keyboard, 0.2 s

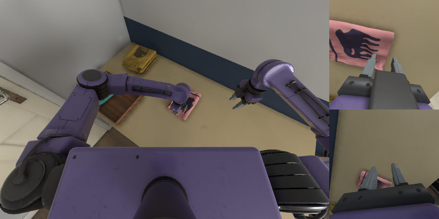R 353 489 256, 0 100 0, 6 0 -100, 41. L 79 623 278, 4 100 5, -58 7 -81, 45. Base. Head 0 66. Camera 1486, 0 91 41, 100 0 0

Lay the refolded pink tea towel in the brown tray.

L> a1 f23
